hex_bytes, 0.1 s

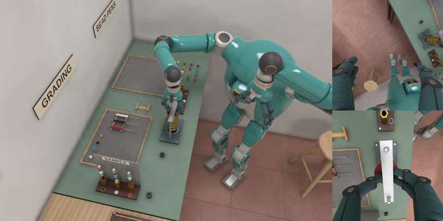R 51 1042 919, 3 100 -1, 98 -3 -22, 23, tips 0 -20 144, 12 20 147, -12 20 147. L 335 777 679, 0 100 0, -65 0 76, 126, tips 0 75 145, 12 -74 147, -12 -74 147. Base. Camera 1222, 1 75 66, 100 -2 0

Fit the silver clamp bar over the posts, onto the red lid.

800800800800800800C9080080080080080F7F3800800800800800800800800800000800800800800800800800800800800800800
